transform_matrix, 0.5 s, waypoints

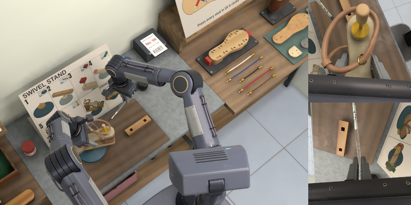R 586 -201 935, -18 -5 -98, 93 31 -19, 4. L 528 10 927, -21 -45 -87, -90 43 0, 51. Base. Camera -161 325 2590, 35 -32 -88, -62 -78 4
right matrix: -0.311 0.932 -0.184 0.586 0.950 0.306 -0.054 -0.201 0.006 -0.192 -0.981 0.935; gripper: 0.004
left matrix: -0.370 -0.905 -0.211 0.528 -0.783 0.426 -0.454 0.010 0.501 -0.003 -0.866 0.927; gripper: 0.051
base: 0.000 0.000 0.000

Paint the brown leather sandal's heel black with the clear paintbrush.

right matrix: -0.090 0.914 -0.397 0.610 0.996 0.082 -0.039 -0.173 -0.003 -0.399 -0.917 0.928; gripper: 0.000
left matrix: -0.359 -0.909 -0.213 0.528 -0.788 0.417 -0.453 0.011 0.501 0.006 -0.866 0.926; gripper: 0.032
base: 0.001 0.000 0.000
